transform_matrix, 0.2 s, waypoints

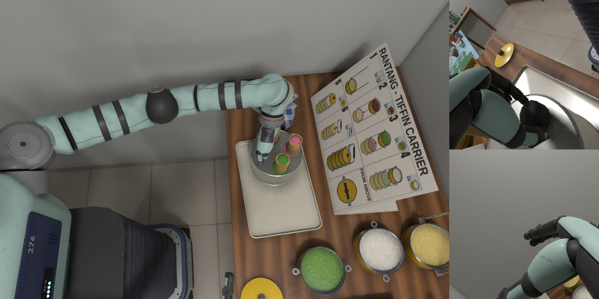R 521 -83 1268, 54 84 10, 84 -55 5, 81, tips 13 -10 103, 18 89 104, 3 90 105. L 591 259 926, 0 1 -100, 24 97 1, 24, tips 14 -14 105, 12 -64 105, 6 -37 55. Base. Camera 504 -42 1707, -2 39 -92, 99 -9 -7
right matrix: -0.097 0.837 0.539 0.521 -0.062 -0.545 0.836 -0.083 0.993 0.048 0.104 1.268; gripper: 0.081; thumb: 0.013 -0.010 0.103; index: 0.018 0.089 0.104; middle: 0.003 0.090 0.105
left matrix: -0.972 0.236 0.004 0.591 0.236 0.972 0.006 0.259 -0.002 0.007 -1.000 0.926; gripper: 0.024; thumb: 0.014 -0.014 0.105; index: 0.012 -0.064 0.105; middle: 0.006 -0.037 0.055
base: 0.000 0.000 0.000

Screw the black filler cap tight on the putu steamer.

right matrix: -0.099 0.837 0.539 0.521 -0.060 -0.546 0.836 -0.082 0.993 0.050 0.104 1.268
left matrix: -0.982 -0.188 0.000 0.589 -0.188 0.982 0.007 0.259 -0.001 0.007 -1.000 0.925; thumb: 0.013 -0.014 0.105; middle: 0.006 -0.037 0.060
